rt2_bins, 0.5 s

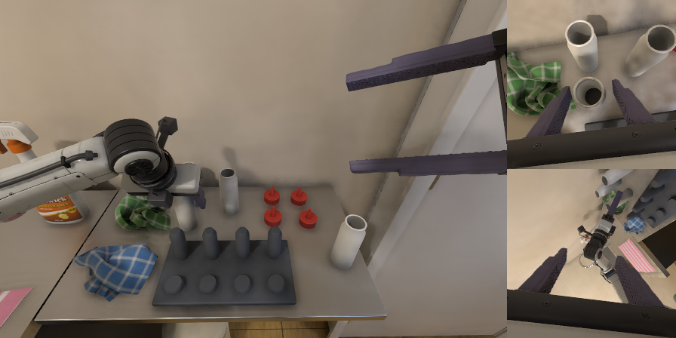R 390 -116 1267, 35 88 -33, -71 1 -71, 85. L 548 162 985, 47 0 -88, -1 -100 0, 72. Base. Head 0 37. Camera 157 0 1380, 80 0 -60, 0 -100 0

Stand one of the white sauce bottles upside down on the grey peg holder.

0 128 128 128 128 128 128 86 128 128 128 128 128 128 136 128 128 128 128 128
